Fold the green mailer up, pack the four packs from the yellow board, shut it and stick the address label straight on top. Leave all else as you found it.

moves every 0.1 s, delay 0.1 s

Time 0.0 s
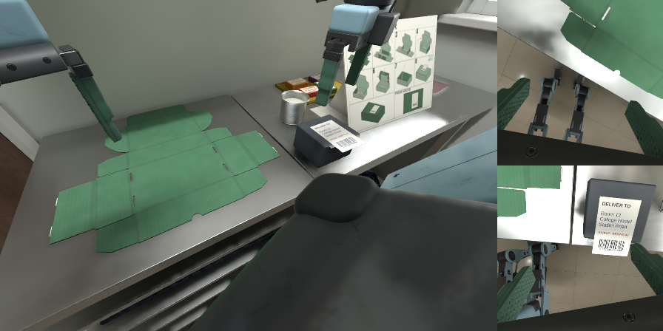C545 R542541338500600500570500572110e608490299 L449534286500600501570500572110e409512228 E454545

hold
R500497500e502502503 L500497500
R500491499e505503508 L501490499e502499504
R501483499e507499510 L501482499e503493504
R501477500501500501500e506493510 L501477500501500501500e504482500
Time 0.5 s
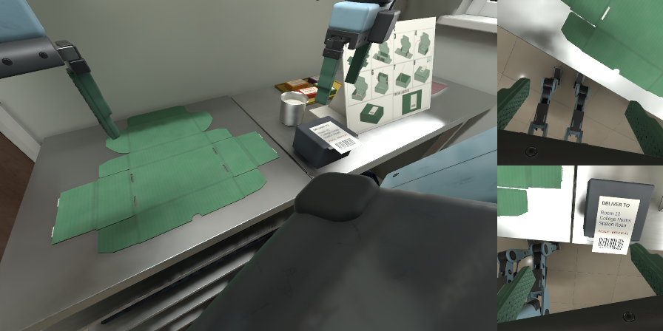C545 R541540339500600500570500572110e609493303 L448533286500600501570500572110e409514229 E454546

R500472500e504488508 L501472500e506475498
R501475499e502485506 L500474499e505476498
R501480499e502484505 L500479499e504479497
R500480500e502483505 L500480500e504479497
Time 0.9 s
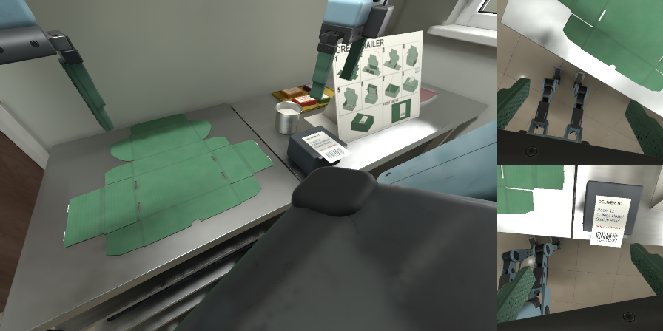C545 R539539341499600501570500572110e608498307 L446532288499600502570499572110e408515231 E454545

R500479500e502482505 L500479500e505478497
R500479500e502481504 L500479500e506478496
R500480500e501481504 L500480500e506480496
R499485501e501482505 L499486501e506484496
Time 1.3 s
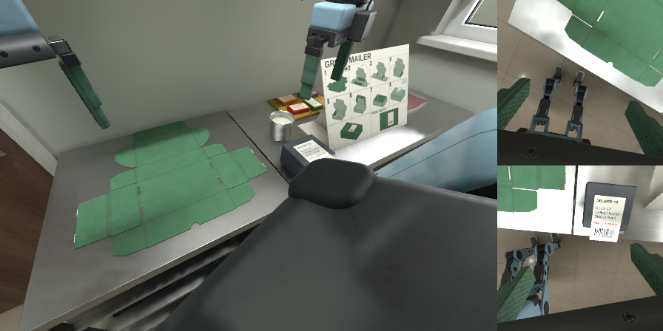C545 R535541345499600501570500572110e605501313 L442534292499600502570500572110e407516233 E454545

R499493502499500499500e500486507 L498494502499500499500e504489496
R498500502e499495506 L498502502
R499503501
hold
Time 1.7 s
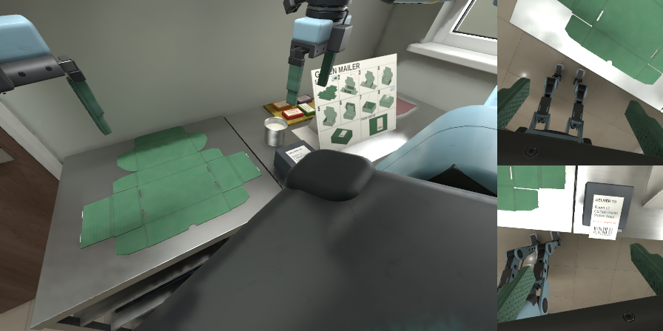C545 R531546349501600500570500572110e601503319 L438540296500600500570500572110e405519235 E454545

hold
hold
B501500497
B505499486
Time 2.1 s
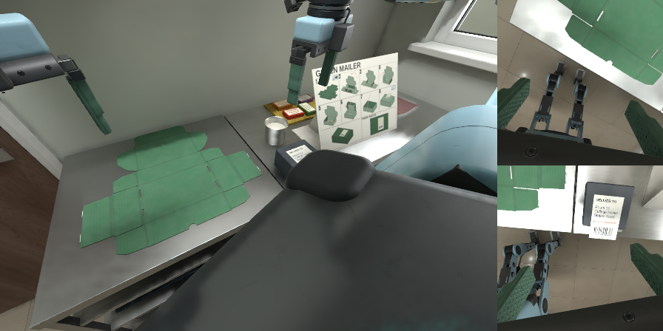C545 R532545348500600500570500572110e601503319 L438539296500600501570500572110e405519235 E454545

B512497470
B518495453
B522493442
B524492436
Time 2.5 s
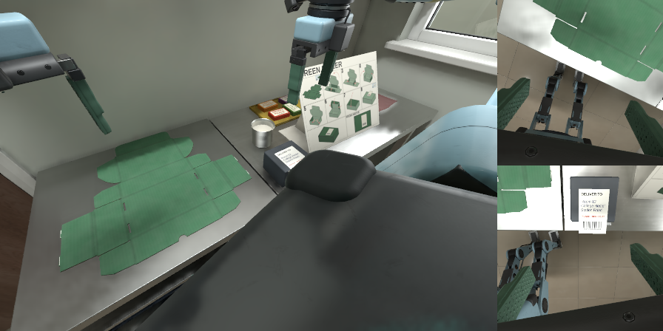C545 R532545348500600500570500572110e600503320 L438539296500600501570499572110e405519232 E454545

B524493437
B522494443
B517495454
B511497470
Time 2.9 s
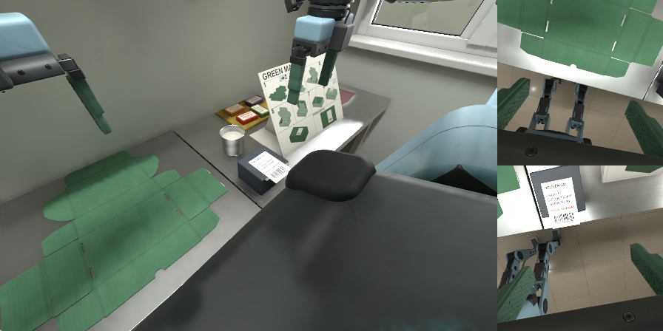C545 R532545348500600500569500572110e600503319 L438539296500600500570500572110e405519232 E454545

B505499487
hold
hold
hold
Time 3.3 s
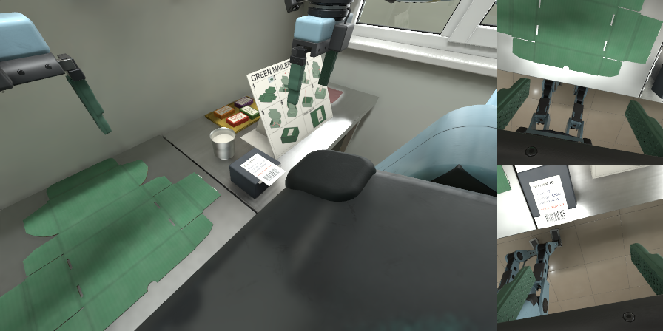C545 R532545348500600500569500572110e601503319 L438539296500600500570500572110e405519235 E454545

hold
hold
E509500
E532499
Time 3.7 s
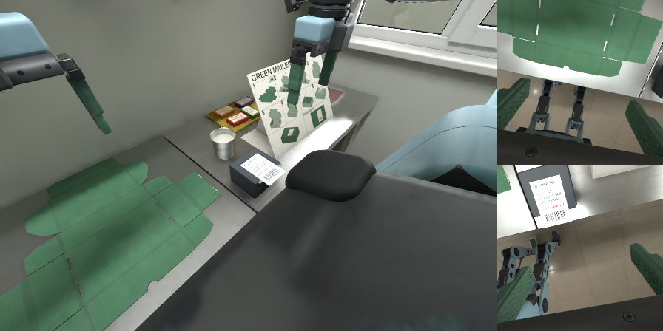C545 R532545348500600500570500571110e602503318 L439539296500600501570500571110e405519236 E454545

E562499
E583498
E584498
E561499
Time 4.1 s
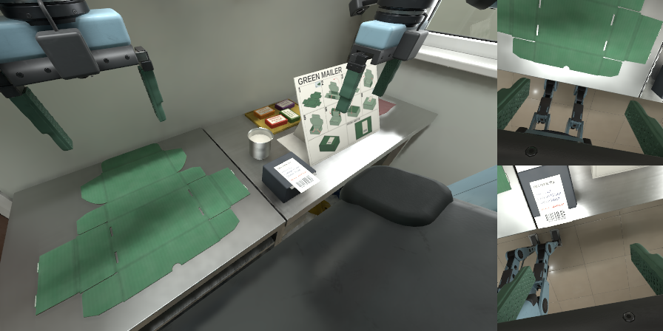C545 R566545333500600500588500548110e623503284 L461539311500600501588500548110e411519263 E471545

hold
hold
hold
hold
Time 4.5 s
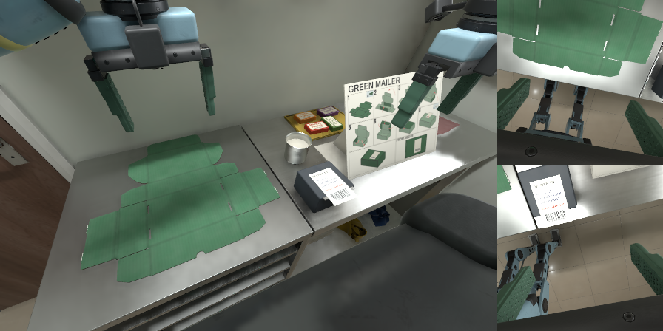C545 R577545325500600500593500538110e629503269 L471539315500600501593500537110e415519273 E478545

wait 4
R501502500500501501500
R503505501500503502500
R505509501499504503500
R506513501498505504500
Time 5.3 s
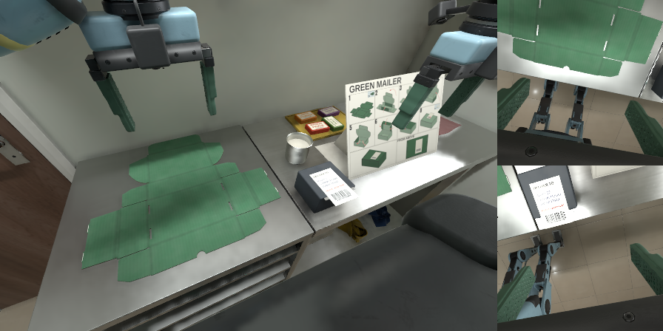C545 R578547325498600500594502535110e630505269 L471539315500600501593499537110e415519273 E478545

R506516502498506505500e510522502
R505519502498507505500e511526503
R502523502497507506500e510529505
R498526503497507506500e509532508
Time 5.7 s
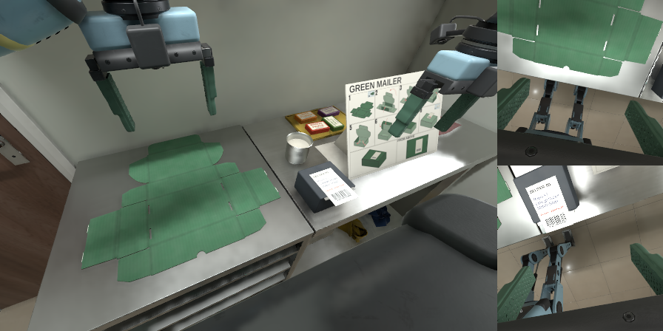C545 R580554325490599497596510526110e634514269 L471539315500600501593499537110e415519273 E478545

R494529503496506506500e507536511
R488530503495505506500e505538514
R482531504495504506500e501539518
R475530504495503506500e497539522
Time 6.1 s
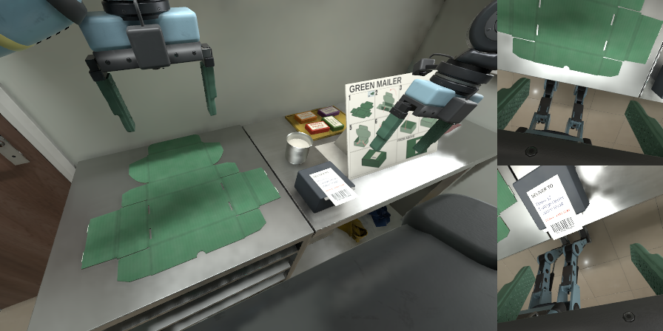C545 R575568327479597492596522516110e637533276 L471539315500600501593499537110e415519273 E478545

R468530503495501505500
R463526502496500503500e487534529
R459525501496498502500e482529532
R455520500498497501500e477523534
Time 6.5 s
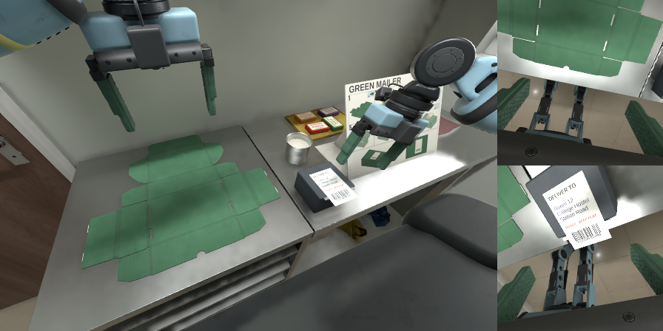C545 R560580328474595485595528514110e631548289 L471539315500600501593500537110e415519273 E478545

R453516498499496499500e473518535
R453513496500495497500e470512535
R455511495501494496500e468506534
R458509494503494495500e468501531
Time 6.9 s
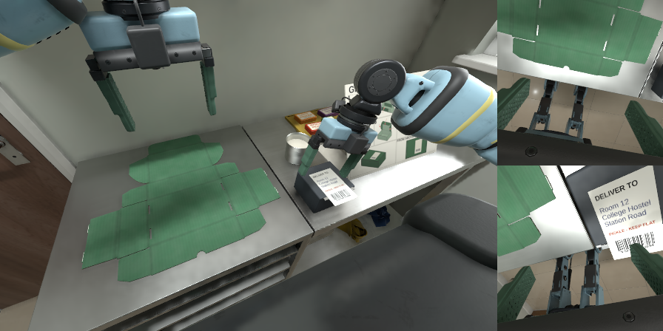C545 R542586328478596483595525520110e622554301 L471539315500600501593500537110e415519273 E478545

R461506493504494495500e468496528
R465503493505494495500e468492525
R470503493505495494500e470490522
R475502494506496494500e472488519
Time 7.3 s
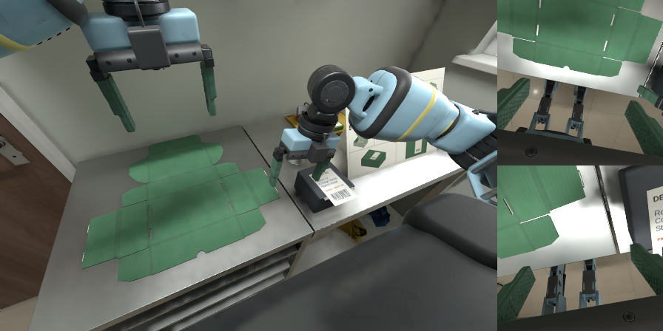C545 R524589324489599488594514530110e604551316 L471539315500600501593500537110e415519273 E478545

R479501495506496494500e474487516
R483501496506496495500e478488512
R487500497506497496500e482488508
R490501497504498497500e486491506
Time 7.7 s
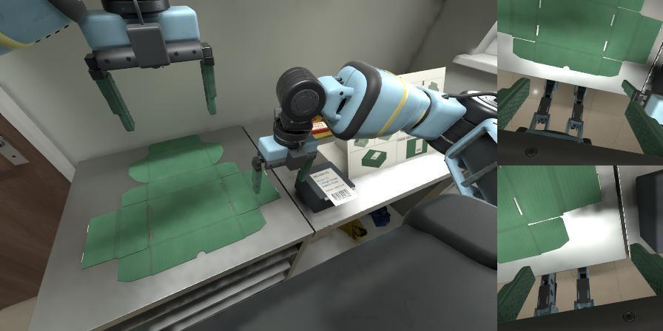C545 R517589323497600496593504536110e596547321 L471539315500600501593500537110e415519273 E478545

R493500498503499498500e491493504
R496500499502499499500e494496503
hold
R500500500500500500500
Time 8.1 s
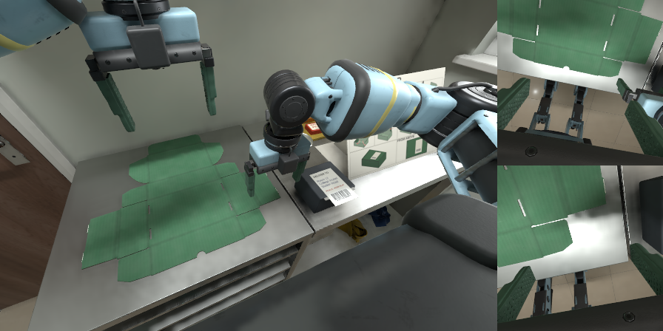C545 R515589322500600500593500537110e591543323 L471539315500600500593500537110e415519273 E478545

hold
hold
R500505500500500500460 L488517493500500500460e479500491
R500509500500500500460 L475532485500500500460e460499481
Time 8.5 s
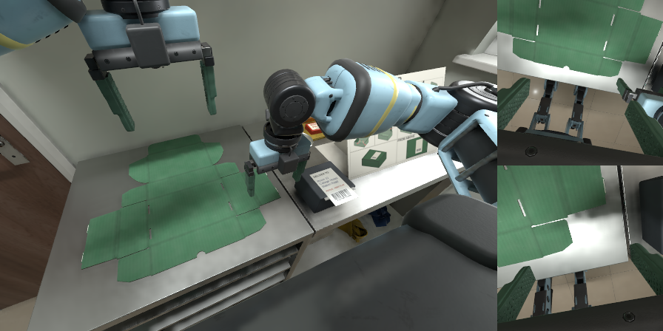C545 R515589322500600500593500537110e591543323 L470539314500600501593499537110e415519273 E478545

R499510499500500499460 L468538481500500500460e456498476
R499508499500500500460 L469538481500500500460e461495474
R500509499500500500460 L471538482499500500460e464504476
R501510500500500500460 L472537482499500500460e467516480
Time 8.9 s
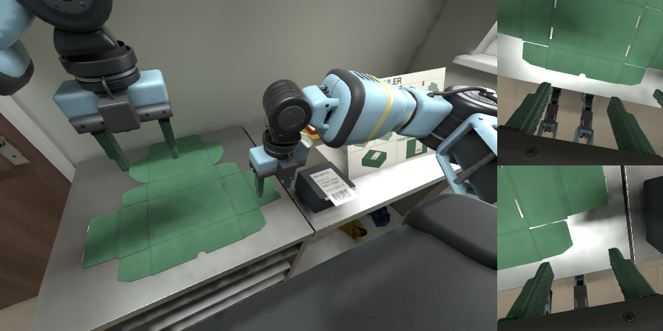C545 R515593322500600500593500537057e592545323 L457556307500600501593500537059e398518263 E478545

R500510500500500500460 L471538482499500500460e468521480
R500510500500500500464 L470539482499500500463
R500509500 L471537482
R500509500 L471537482
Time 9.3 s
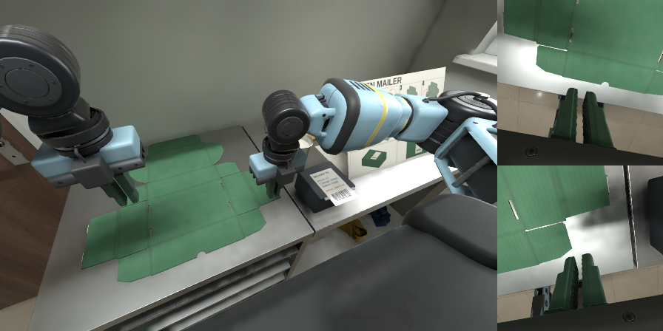C545 R515598322500600500593500537000e592547323 L443575298500600500593500537000e382528252 E478545

R500509500 L471538482
R500509500 L471538482
R500509500 L471538481
R500509500 L471538481
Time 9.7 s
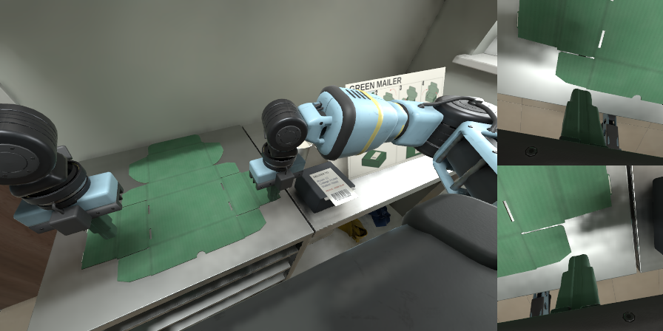C545 R515602322500600500593500537000e592550322 L430592290500600500593500537000e371538240 E478545

R500509500 L471537482
R500509499 L473535483
R500506499 L483522490
L494507496
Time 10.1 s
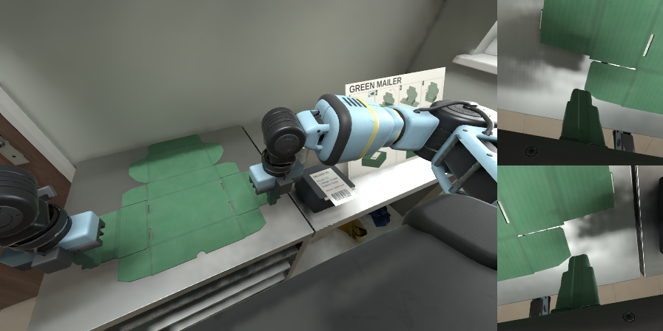C545 R515605321500600500593500537000e592551322 L420605284500600500593500537000e366545230 E478545

R501500501
hold
R497501501500500500540 L500501501
R480505503500500500540 L500505501
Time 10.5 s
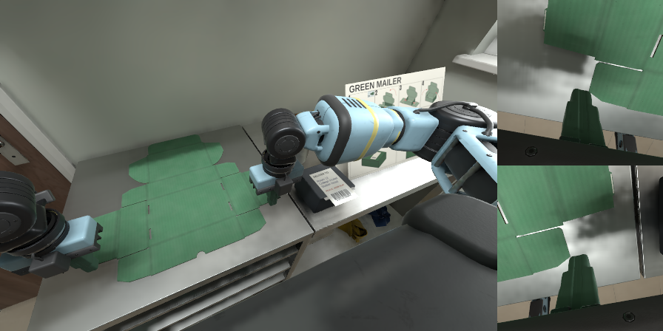C545 R515606322500600500593500537000e592551322 L419606283500600500593500537000e365546228 E478545

R463510506500499499540 L500510501
R454512508500499499540 L499513502
R453512508500500500540e454505509 L498514501500499500500
R454512508500500501540e455504506 L499513501
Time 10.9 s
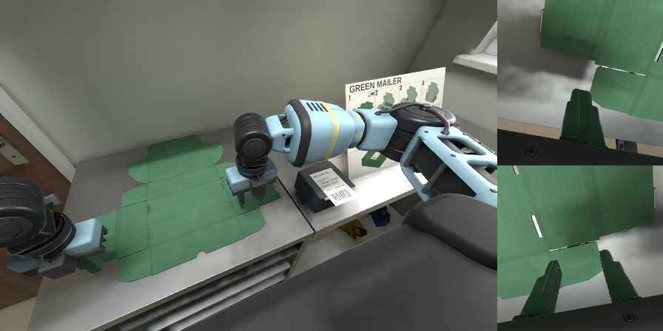C545 R499610324501600500592499538052e578554326 L419610284500600500593500537000e366547229 E478545

R455511508500500501531 L500512501
R455512508 L500513501
R454512509 L499513501
R454512508 L499513501
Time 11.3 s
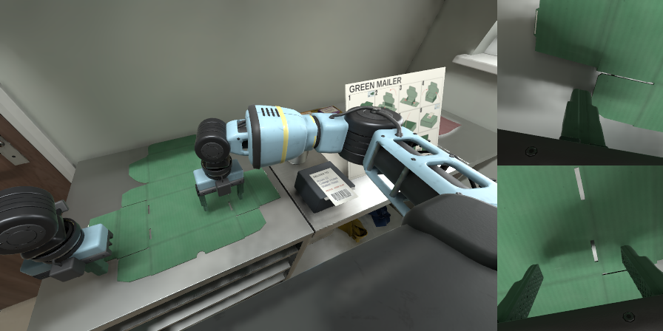C545 R479615328501600499593500538090e558556328 L419616284500600500593500538000e366550229 E478545

R457513507 L499513501
R473514505 L500514500
R491515502 L500515500
R501510501 L501509500
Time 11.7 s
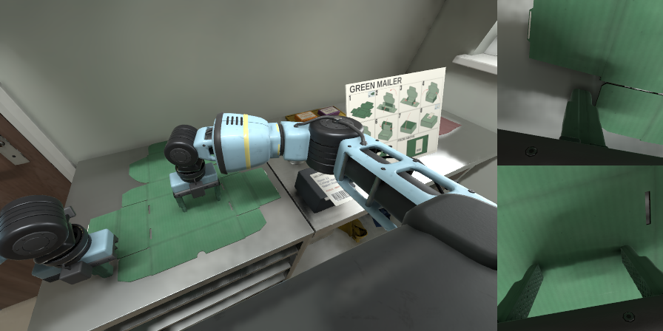C545 R464621331500600500593500538090e541560325 L419622285500600500593500538000e366553230 E478545

hold
L501507500
hold
L500506500
R501510501 L499498500
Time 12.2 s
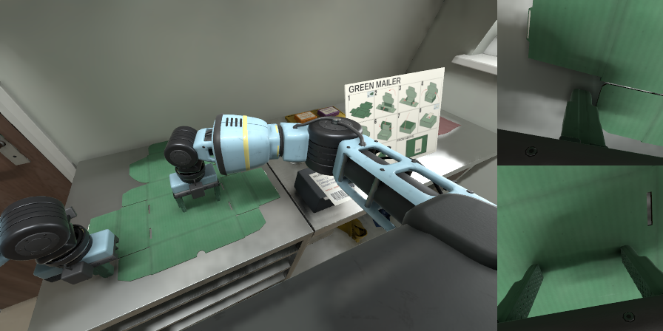C545 R464621331500600500593500538090e540560325 L418622285500600500593500538000e366553230 E478545

R501512501 L498491499
L501496502
R502512501 L505508504
L509509505e505502510
